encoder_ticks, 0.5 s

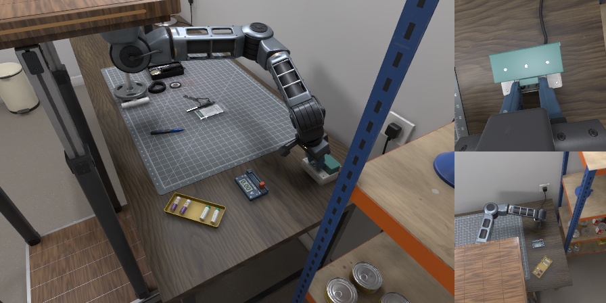R joints 9 89 100 97 115 88 71, 723 -450 68, 39 0 -92, 0 -100 0, 28. Torso joints 233. Camera 157 -899 717, 35 65 -67, 88 -48 0
2153,3057,3185,3151,3352,3045,2856,28,233

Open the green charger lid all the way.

2143,3052,3148,3110,3271,3040,2921,25,233
